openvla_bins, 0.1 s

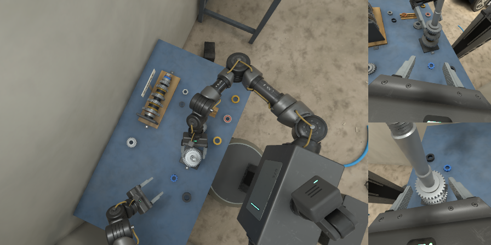R 44 158 1065, -6 83 55, -100 -7 1, 92. L -131 293 997, 62 -37 69, 59 80 -9, 69. Camera 1231, 0 -11 -99

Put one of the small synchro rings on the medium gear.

133 117 128 128 128 128 213 128 128 128 128 128 128 161
